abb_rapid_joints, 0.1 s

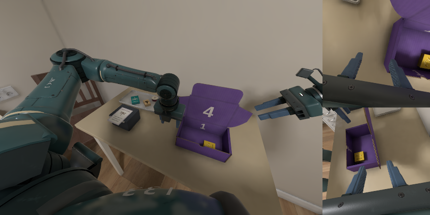R joints 99 41 -98 70 139 -75 -73, 553 -145 195, -7 70 -71, 99 10 0, 46. L joints 103 47 -104 124 83 -80 83, 413 164 108, 22 1 -98, 10 -99 1, 59. Torso joints 330. Base. Camera 104 41 468, 68 37 -64, 48 -88 0
T_ROB_R: MoveAbsJ [98.6,40.9,-97.8,69.8,139.5,-74.6,-73.4], vmax, fine, tool0;
T_ROB_R: g_MoveTo 45.8;
T_ROB_L: MoveAbsJ [103.2,47.1,-103.6,123.5,82.6,-79.6,83.0], vmax, fine, tool0;
T_ROB_L: g_MoveTo 58.9;
Set_torso [329.5];
Set_base [0.0,0.0,0.0];

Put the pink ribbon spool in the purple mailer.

T_ROB_R: MoveAbsJ [98.7,40.8,-97.8,69.7,139.5,-74.7,-73.4], vmax, fine, tool0;
T_ROB_L: MoveAbsJ [103.5,55.2,-104.3,121.8,82.6,-78.9,72.6], vmax, fine, tool0;
Set_torso [328.5];
